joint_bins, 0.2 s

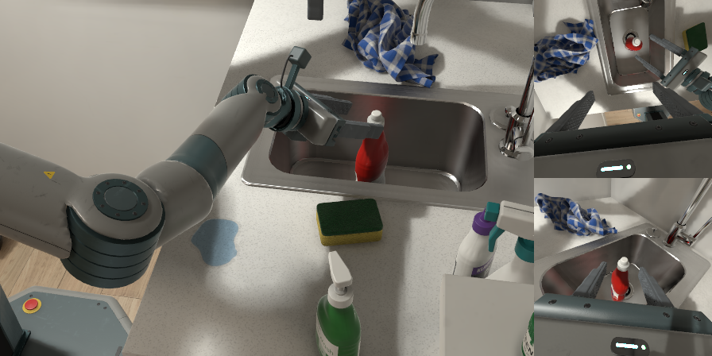R joints 70 7 -96 85 -159 38 -118, 717 216 230, 59 61 -53, 72 -69 0, 70. L joints 96 48 -84 95 -85 99 -132, 634 311 417, 0 0 -100, 0 -100 0, 128. Torso joints 812. Camera 752 -722 1001, -15 70 -70, 98 18 -3

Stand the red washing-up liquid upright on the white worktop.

126 117 126 105 131 116 124 140 128 128 128 128 128 128 128 255 128
